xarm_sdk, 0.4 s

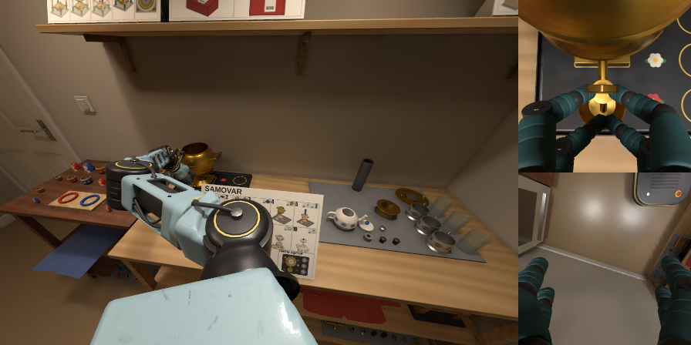R 329 -477 1206, 0 0 -100, 0 100 0, 112, tips 19 -66 131, 19 66 131, -19 66 131, -19 -66 131. L -136 804 933, 16 43 -89, 93 -36 -1, 12, tips 18 11 131, 19 -16 130, -19 -4 130, -19 7 130. Base. Head 78 36. Camera 68 86 1457, 17 79 -59, 98 -21 0
right.set_servo_cartesian([328.9, -477.5, 1205.7, 179.9, 0.0, 179.9])
right.set_gripper_position(850)
right.move_thumb(18.6, -65.9, 131.2)
right.move_index(18.6, 65.7, 131.2)
right.move_middle(-18.6, 65.7, 131.2)
right.move_ring(-18.6, -65.7, 131.2)
left.set_servo_cartesian([-135.7, 804.0, 932.9, -179.6, -27.3, 69.0])
left.set_gripper_position(90)
left.move_thumb(18.3, 11.5, 130.8)
left.move_index(18.6, -16.5, 130.4)
left.move_middle(-18.6, -4.0, 130.4)
left.move_ring(-18.6, 6.6, 130.4)
base.move(0.0, 0.0, 0.0)
head.move(78.1, 35.8)

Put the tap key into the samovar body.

right.set_servo_cartesian([328.9, -477.7, 1205.6, 179.9, -0.1, 179.9])
left.set_servo_cartesian([-138.6, 804.9, 931.7, -179.6, -27.2, 69.0])
left.set_gripper_position(0)
left.move_thumb(18.2, 5.2, 128.7)
left.move_index(17.6, -4.5, 125.4)
left.move_middle(-18.6, 6.5, 124.9)
left.move_ring(-18.6, -5.0, 124.7)
base.move(-0.2, 0.1, 0.0)
